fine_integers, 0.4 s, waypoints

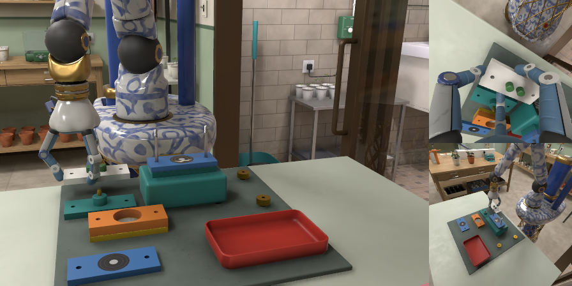R 368 -170 49, 0 1 -100, 1 100 1, 58, tips 0 -36 146, 32 18 146, -32 19 146. Base. Camera 1204 -159 365, -91 29 -30, 30 95 1
36813,-17016,4910,-221,-31402,-86,5783,0,-3634,14580,3209,1811,14620,-3243,1893,14627,0,0,0

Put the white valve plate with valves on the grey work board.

36802,-17058,2587,-228,-31422,-55,4286,0,-2422,14218,1489,995,14026,-1474,1034,14030,8,18,4
